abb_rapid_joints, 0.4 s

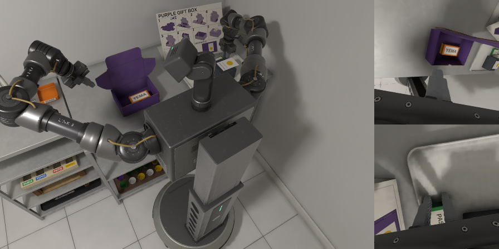R joints 98 49 -127 56 -67 21 8, 562 -582 17, 0 0 -100, -100 -3 0, 21. L joints 119 47 -110 97 -63 38 -31, 539 257 244, -1 -50 -87, -1 -87 50, 0. Torso joints 719. Base. Camera -370 346 1091, 47 -33 -82, -54 -84 3
T_ROB_R: MoveAbsJ [98.1,48.8,-126.8,56.0,-66.9,21.2,8.3], vmax, fine, tool0;
T_ROB_R: g_MoveTo 21.4;
T_ROB_L: MoveAbsJ [119.4,47.3,-110.2,97.2,-62.8,38.3,-30.9], vmax, fine, tool0;
T_ROB_L: g_MoveTo 0.0;
Set_torso [718.6];
Set_base [0.0,0.0,0.0];

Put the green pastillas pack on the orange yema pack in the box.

T_ROB_R: MoveAbsJ [98.4,49.5,-119.9,73.3,-69.0,11.9,23.0], vmax, fine, tool0;
T_ROB_L: MoveAbsJ [119.4,47.3,-110.3,97.1,-62.8,38.4,-31.0], vmax, fine, tool0;
